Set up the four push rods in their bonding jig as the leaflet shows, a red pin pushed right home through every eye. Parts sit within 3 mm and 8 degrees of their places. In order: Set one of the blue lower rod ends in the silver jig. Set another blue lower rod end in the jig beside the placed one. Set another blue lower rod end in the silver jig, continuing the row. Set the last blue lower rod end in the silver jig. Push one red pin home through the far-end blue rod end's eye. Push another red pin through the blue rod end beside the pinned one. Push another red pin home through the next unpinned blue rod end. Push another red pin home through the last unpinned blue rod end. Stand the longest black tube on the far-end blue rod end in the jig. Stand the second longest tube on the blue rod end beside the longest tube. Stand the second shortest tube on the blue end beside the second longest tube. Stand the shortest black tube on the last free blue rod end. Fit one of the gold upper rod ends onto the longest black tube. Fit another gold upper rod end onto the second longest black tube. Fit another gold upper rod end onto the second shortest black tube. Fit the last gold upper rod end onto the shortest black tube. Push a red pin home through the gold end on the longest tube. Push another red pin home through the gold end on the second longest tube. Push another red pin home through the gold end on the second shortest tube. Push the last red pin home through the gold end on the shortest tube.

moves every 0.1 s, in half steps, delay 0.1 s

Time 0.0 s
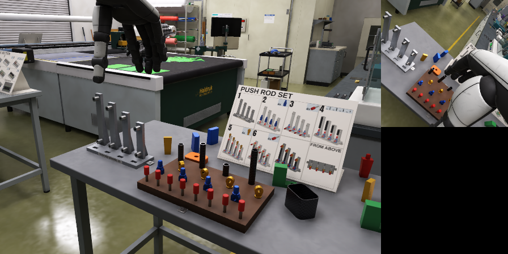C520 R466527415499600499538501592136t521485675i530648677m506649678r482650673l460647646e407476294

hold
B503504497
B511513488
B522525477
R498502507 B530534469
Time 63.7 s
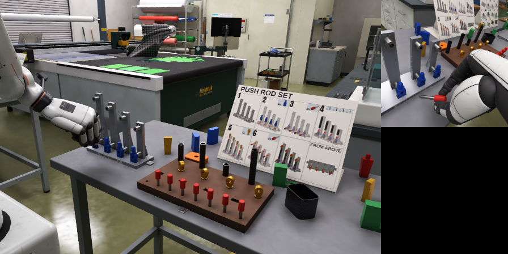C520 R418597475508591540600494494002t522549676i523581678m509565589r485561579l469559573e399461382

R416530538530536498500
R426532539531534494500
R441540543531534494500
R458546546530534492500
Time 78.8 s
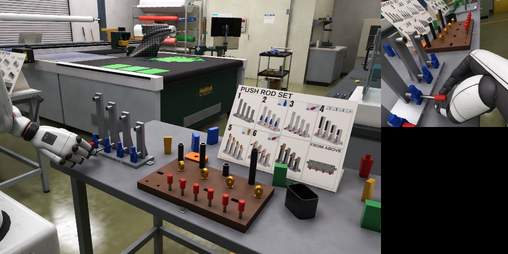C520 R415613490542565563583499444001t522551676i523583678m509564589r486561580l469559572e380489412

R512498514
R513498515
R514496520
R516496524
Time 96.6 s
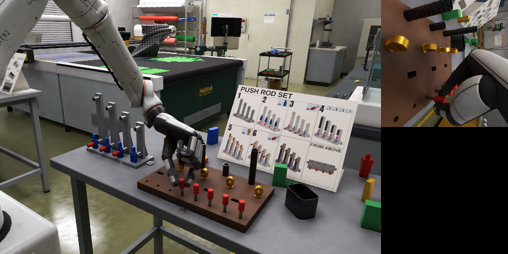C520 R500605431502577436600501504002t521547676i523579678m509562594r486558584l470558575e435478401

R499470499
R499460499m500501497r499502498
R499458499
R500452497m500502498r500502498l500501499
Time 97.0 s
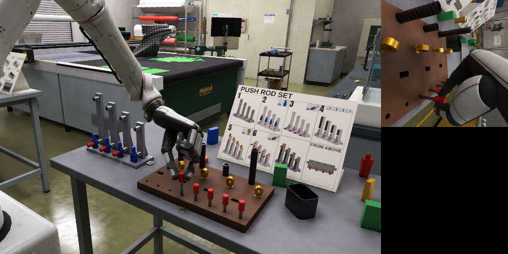C520 R500599431502577436600501504003t521547676i523578678m509563590r486559581l469559573e434475399

R500454497
R500470497
hold
hold
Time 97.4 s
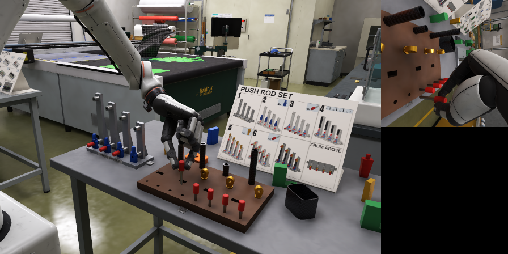C520 R500591431502577436600501504004t521547676i523578678m509564589r486560579l469560572e432472395

hold
R492490500510502493500
R482480505521506487500
R470472508532510484500
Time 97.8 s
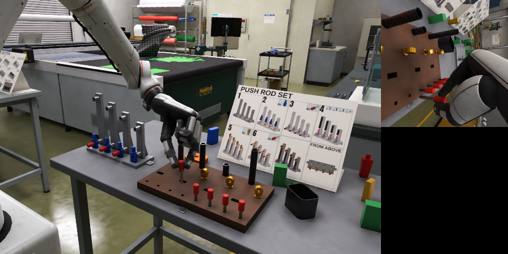C520 R499590432504580440600497503004t521547676i523578678m509564589r486560579l469560572e431471394

R463474509539512482500
R458480512542514482500
R454490513542514485500
R448502513542514485500
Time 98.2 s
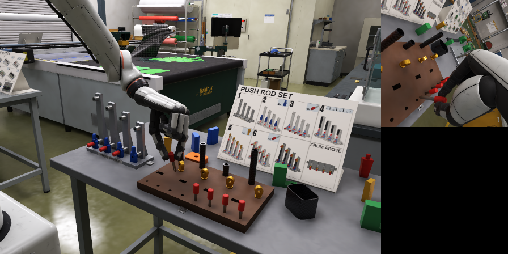C520 R491587436511593465598485491003t521547676i523578678m509564589r486560579l469560572e423463384

R442510514544514487500
R435518518545514491500
R432522521544514492500
R427526524545514491500
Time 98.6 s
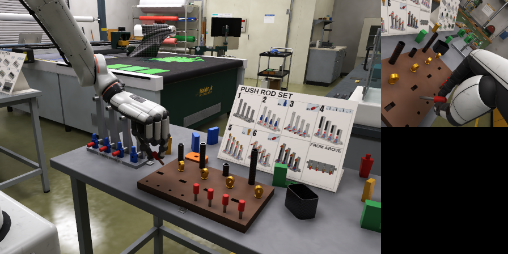C520 R478590442518598496595481475003t521547676i523578678m509564589r486560579l469560572e417459377

R423530525547514492500
R416532527547512495500t503514496r499501500
R411536528545510494500
R409540534544506492500
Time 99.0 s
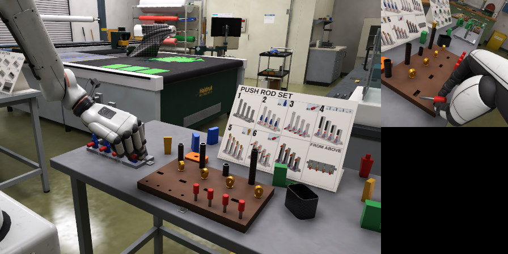C520 R461596449526592527591486460003t521547676i523578678m509564589r486561580l469560572e411459379

R411542537544504492500
R433546538541504492500
R455550540538506492500
R477552541532508495500
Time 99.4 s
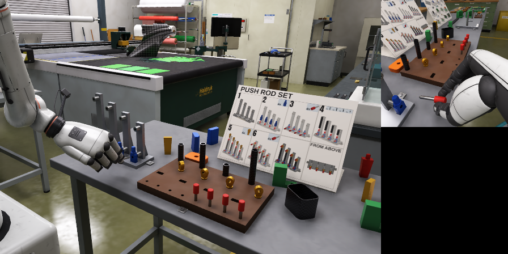C520 R445605459535577553588493452003t521547676i523578678m509564589r485561580l469560572e401466391

R489546540528506497500
R502528533518504498500
R509510525508502500500
R509502514
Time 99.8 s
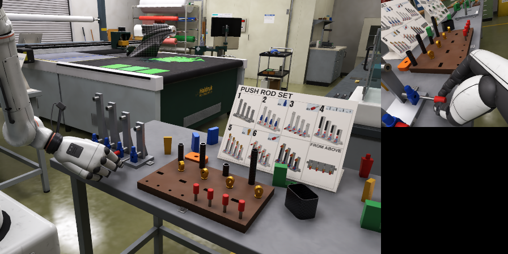C520 R443613468541565564585499447003t521547676i523578678m509564589r485561580l469560572e395478406

hold
hold
hold
R501498499
R504498501
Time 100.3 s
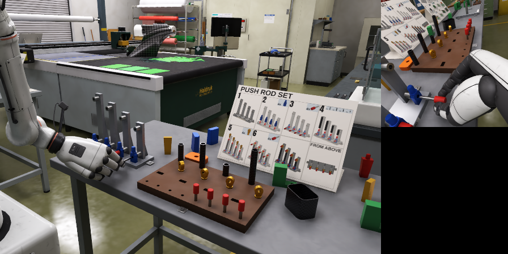C520 R444613469540565564585499447003t521547676i523578678m509564589r485561580l469560572e396478407

R506498506t504514496i502487495
R510498510
R510498513501500499500
R512498514
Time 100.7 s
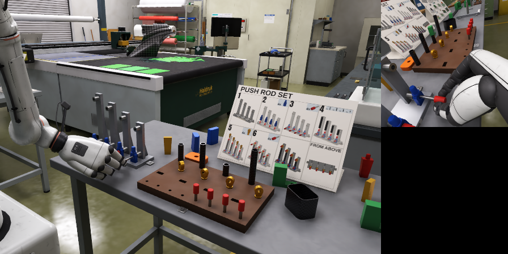C520 R445613471540565564585499447004t522547676i523578678m509564589r485561580l469560572e397479407

R512498517
R514498520
R517498522
R517496522
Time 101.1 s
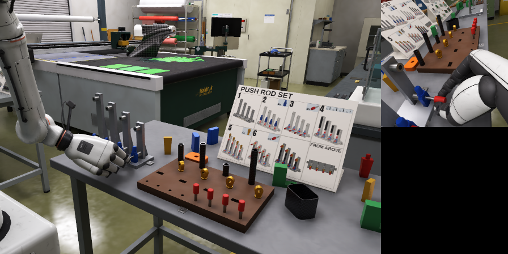C520 R448613475541565564585499447004t522547676i523578678m509564589r485561580l469560572e398480409

R514496520
R512498514
hold
hold
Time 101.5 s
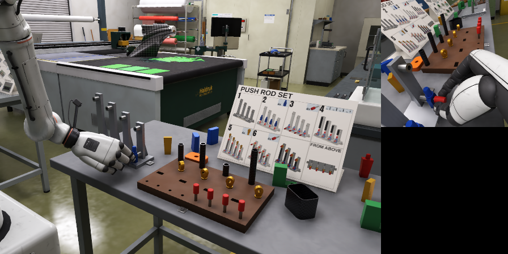C520 R451613480541565564585499447003t522547676i523578678m509564589r485561580l469560572e400481410

R500496497
hold
Rt503511497i502490497
Rt501504499i501497499
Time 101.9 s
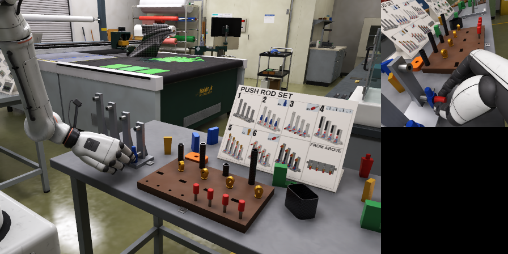C520 R451613480540565564585499448004t522547676i523578678m509564589r485561580l469560572e400481410

Rt500499500i500501500
Rt500498500
Rt500498500i499501500
Rt500498500i499502500
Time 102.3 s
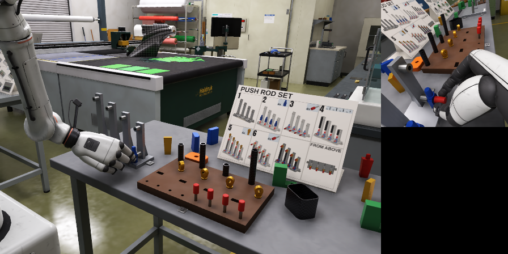C520 R451613480541565564585499447007t521544676i523580678m509564589r485561580l469560572e400481410

Rt500495500i499508500m500499502r500499502l500499502
Rt500490500i499515499m500501505r500498506
R496492490t500488500i499516500m500500507r500498505l501497507
R484476473t500493500i499511500m500498511r500498509l502496506
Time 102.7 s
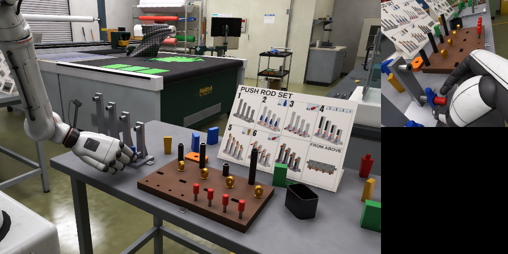C520 R451613479541565564585499447020t521537676i522591678m509564593r485559584l468559574e400481410

R482462458500498503500t500499500l501498507
R494454449501494504500m500500503r500499506l501499505
R520456450502488510500m499500503
R553462460503480517500r500500502l501500502
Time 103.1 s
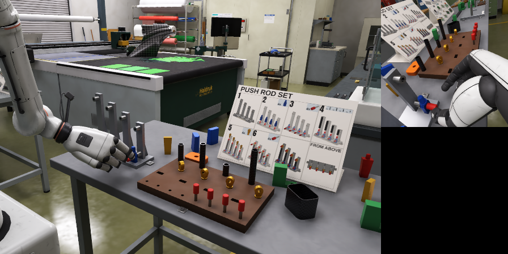C520 R448605471537565566587501451027t521533676i521599678m509562601r486557592l470555583e400473402

R577468466505476521500
R584472468503476520500m500500502
R586472466500476517500
R586470466497476511500
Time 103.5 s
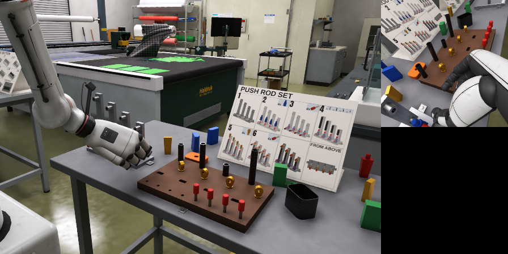C520 R463598465514567572593516467026t521533676i521600678m509561604r486557593l470555584e413462384

R586470469494476503500
R584470470491474494500
R586470472486470486500
R584468473483468480500
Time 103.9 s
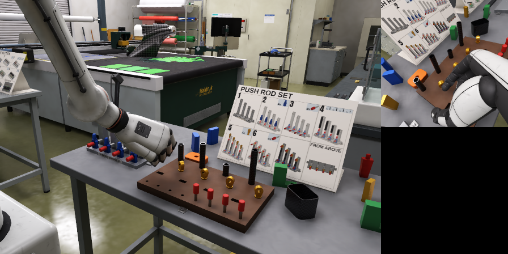C520 R480593458498571570598516486026t521533676i521600678m509561605r486557593l470555584e420457369

R576470476483468475500
R568474476481468471500
R561476481483468469500
R556478482483468469500
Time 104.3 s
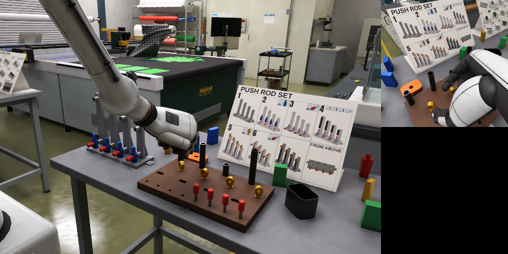C520 R496587453496581558599497511026t521533676i521600678m509561605r486557593l470555584e424456363

R551480485484470468500
R548480485484470468500
R545482485485470466500
R544484484487468468500
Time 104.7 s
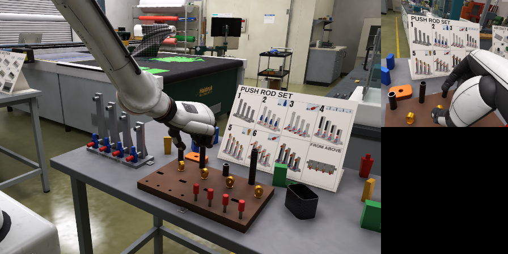C520 R506584450502587548592480533026t521533676i521600678m509561605r486557593l470555584e427456362

R542484485487468468500
R539484485487468468500
R538484487490468468500
R537486485490466470500
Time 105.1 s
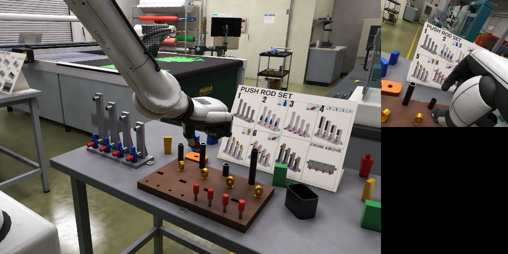C520 R517581446514591540570462560026t521533676i521600678m509561605r486557593l470555584e431457361

R537486485490466470500
R537486485491466469500
R534490488491464472500
R534490491491464472500
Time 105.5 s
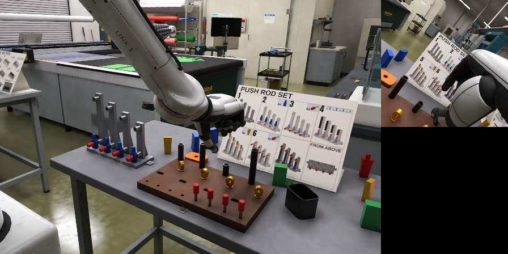C520 R526578444525589538542454579026t521533676i521600678m509561605r486557593l470555584e437459360

R534492494491464472500
R532494495493462473500
R530496498491460475500
R528498500491462475500
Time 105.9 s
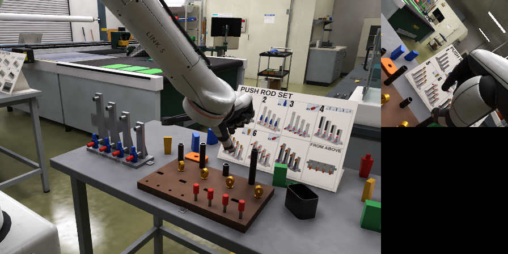C520 R534577443532586540507455589026t521533676i521600678m509561605r486557593l470555584e445462360

R530498501493462476500
R528500502493460476500
R527500504493460476500
R524500507491460475500
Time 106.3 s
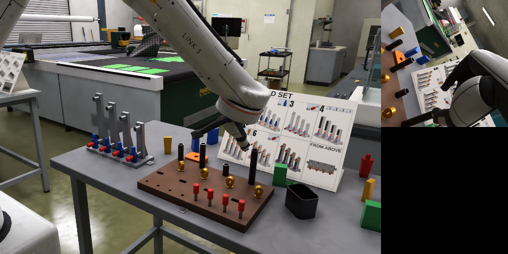C520 R540576444535582545472463588026t521533676i521600678m509561605r486557593l470555584e454467361

R526502508490462476500
R524502510490462476500
R524502510490460476500
R521502510490462476500
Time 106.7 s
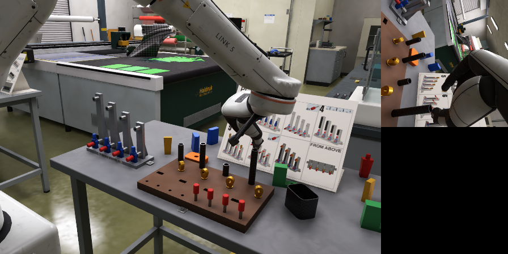C520 R546577446536578550440478577026t521533676i521600678m509561605r486557593l470555584e463474363

R521502510488464478500
R519500510487466479500
R516498507491474483500
R510498504494482489500
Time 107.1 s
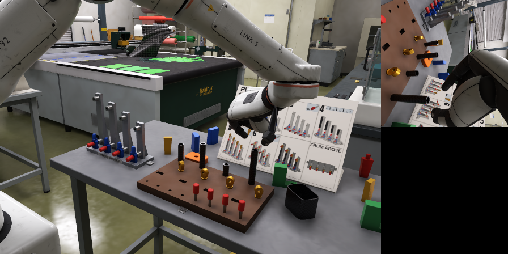C520 R551578448535577554419495559026t521533676i521600678m509561605r486557593l470555584e469481366

R504498501
R500498500499498499500
hold
R497498500
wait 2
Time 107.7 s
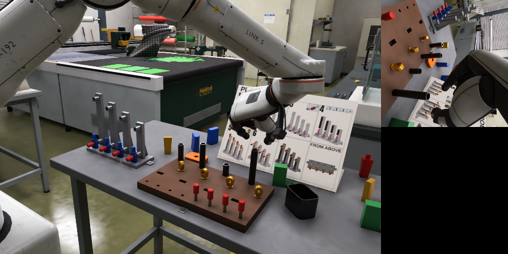C520 R552578449534577554416499554026t521533676i521600678m509561605r486557593l470555584e471483368

R497498500
R494498500
hold
hold
hold
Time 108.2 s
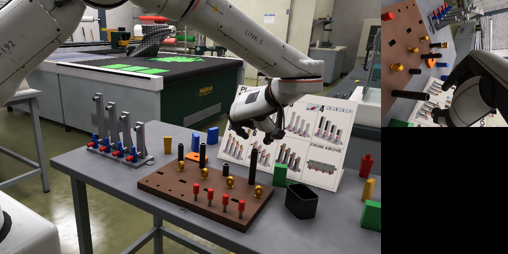C520 R552578449534577554416499554026t521533676i521600678m509561605r486557593l470555584e471483368

R497518500t500504500i500495500
R497538500
R497544500t500504500i500495500
R499536499500500497500t500503500i500494500
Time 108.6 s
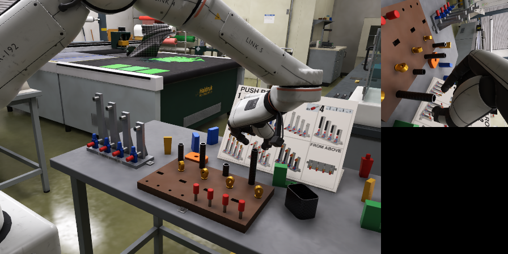C520 R552583449534577554416499554021t522537676i522596678m509561605r486557593l470555584e472485368

R497530497t500503500
R496524499t500503500i500494500
R497514500t499504500i500494500
Ri500494500
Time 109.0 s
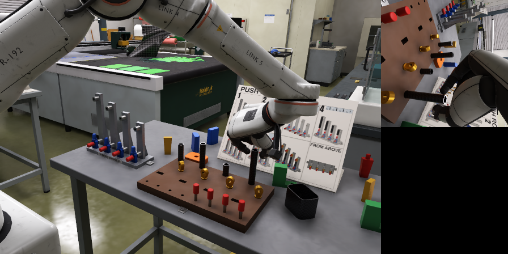C520 R552590449535577554416500554014t522540676i522589678m509562605r486557593l470555584e474487369

Rt500504500i501494500
Rt500504500i500494500
Rt500504500i500494500
Rt500502500i500496499
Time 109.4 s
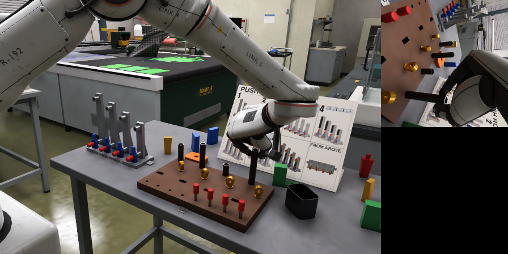C520 R552590449535577554416500554007t521544677i522583679m509562605r486557593l470555584e474487369

Rt501507498i502492497m500500498r500500498l500501498
Rt501512496i502488495m500500495r500500496l501500496
Rt501514496i502487495r500500496l501501496
Rt502515496i502487496m500500495r500500496l501501496
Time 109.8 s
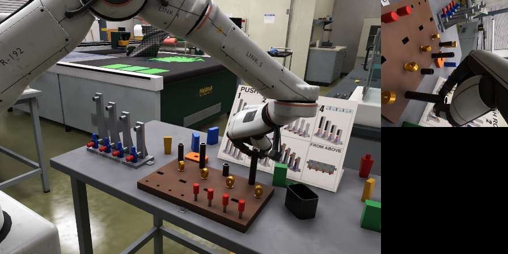C520 R552590449535577554416500554005t521545676i523581678m509562602r486557590l470556581e474487369

Rm500500496r500501496l501501496
R499494499m500500496r500501496
R499482499t501514496m500500496r500501496l500501497
R499468499i502486495m500500496r500501496l500501497
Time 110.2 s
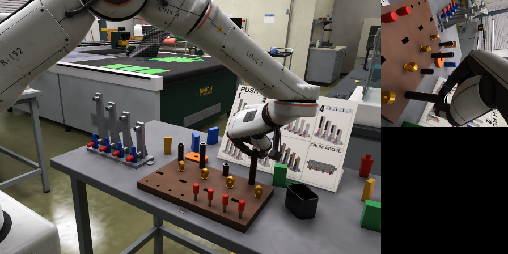C520 R552590449534577554416500554005t521545676i523581678m509562597r486558586l470557577e474487369

R496460499m500500496r500501496l500501497
R497458500m500500496r500501497
R497454500m500501496r500501497l500501498
R499452499
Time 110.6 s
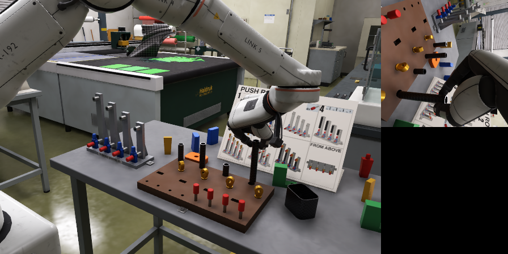C520 R552583449535577554416500554005t521546676i523581678m509563592r486559581l470558573e472484368

R499468499m500501498r499502499l500501499
hold
hold
hold
